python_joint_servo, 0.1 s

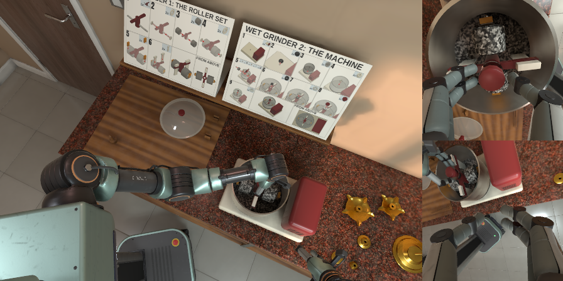R joints 51 -12 55 18 -100 61, 651 -27 383, 3 44 -90, 68 -67 -31, 25, tips 0 -22 145, 12 20 147, -12 21 147. L joints 36 0 61 0 -96 48, 604 240 234, 1 0 -100, -67 -75 0, 46, tips 0 32 145, 12 -31 147, -12 -31 147. Torso joints 920. Base. Camera 354 29 1300, 7 37 -92, 98 -17 0
right.servo_j([0.885, -0.207, 0.968, 0.318, -1.749, 1.064])
right.gripper.move(0.025)
right.move_thumb(0.000, -0.022, 0.145)
right.move_index(0.012, 0.020, 0.147)
right.move_middle(-0.012, 0.021, 0.147)
left.servo_j([0.622, 0.004, 1.058, 0.003, -1.671, 0.840])
left.gripper.move(0.046)
left.move_thumb(0.000, 0.032, 0.145)
left.move_index(0.012, -0.031, 0.147)
left.move_middle(-0.012, -0.031, 0.147)
torso.move(0.920)
base.move(0.000, 0.000, 0.000)

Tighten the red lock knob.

right.servo_j([0.885, -0.207, 0.967, 0.318, -1.749, 1.064])
right.gripper.move(0.024)
right.move_thumb(0.000, -0.021, 0.145)
left.servo_j([0.630, 0.005, 1.044, 0.002, -1.667, 1.315])
left.move_thumb(0.000, 0.033, 0.145)
